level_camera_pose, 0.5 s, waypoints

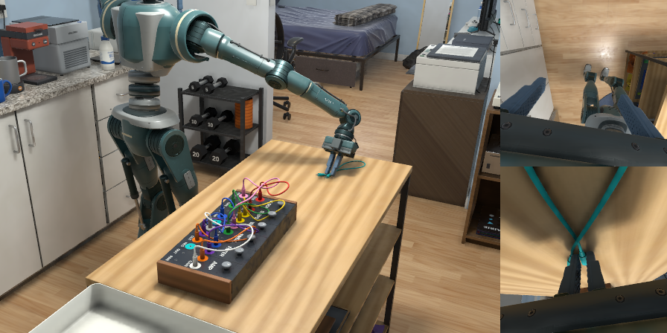R 288 803 1759, -35 79 -50, 83 1 -56, 11. L -344 356 2457, 0 100 0, 74 0 -67, 110. Base. Camera 1621, 0 41 91, 100 -1 0
R572701690465579450583501444011 L414589864500600500574500433110 B500500500

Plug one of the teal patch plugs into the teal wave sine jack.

R572695690466579449584500445000 L415589864500600500574500433110
